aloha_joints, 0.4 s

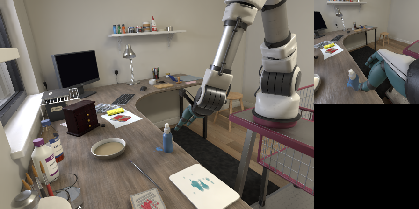R joints -19 29 -15 135 123 -51 27, 654 -239 892, 39 -46 -80, -76 -65 0, 63, tips 15 9 124, 21 87 126, 4 87 125, -12 86 122. Camera 1021 366 1224, -39 -86 -32, -90 43 -7
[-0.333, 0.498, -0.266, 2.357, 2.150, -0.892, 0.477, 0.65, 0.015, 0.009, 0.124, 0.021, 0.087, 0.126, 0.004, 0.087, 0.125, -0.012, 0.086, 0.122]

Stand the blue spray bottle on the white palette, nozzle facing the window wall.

[-0.270, 0.675, -0.295, 2.277, 2.063, -0.781, 0.543, 0.63, 0.015, 0.008, 0.124, 0.021, 0.084, 0.126, 0.004, 0.085, 0.125, -0.012, 0.086, 0.122]
